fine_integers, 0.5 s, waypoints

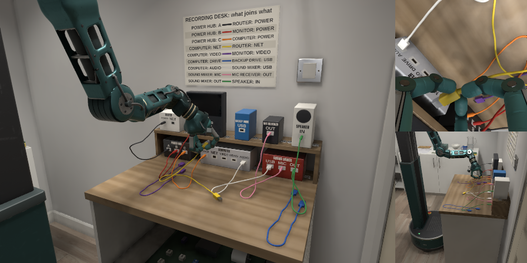R 554 -58 112, 30 -4 -95, -37 92 -15, 12, tips 0 -17 137, 9 5 132, -14 8 137. Base. Camera -258 -480 430, 85 46 -26, 47 -88 -2
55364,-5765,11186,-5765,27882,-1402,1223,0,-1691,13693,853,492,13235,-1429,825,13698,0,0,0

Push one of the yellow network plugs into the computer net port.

61900,-5226,8331,-7261,27388,-1241,0,0,-899,13172,626,381,13039,-449,236,12978,1,0,5
